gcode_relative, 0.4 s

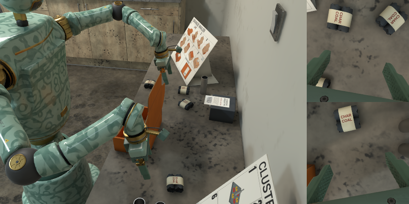R 579 -267 133, 20 4 -98, 13 -99 -1, 88. L 582 309 128, 24 4 -97, -8 -100 -6, 88. Base. Camera 694 -790 758, -14 80 -58, 99 16 -2

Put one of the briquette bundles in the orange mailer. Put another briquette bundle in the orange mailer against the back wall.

T1 G91 G1 X55.1 Y21.8 Z-34.0
T2 G91 G1 X35.4 Y42.2 Z-39.2 A0.3 B-0.8 C0.2 S87.6
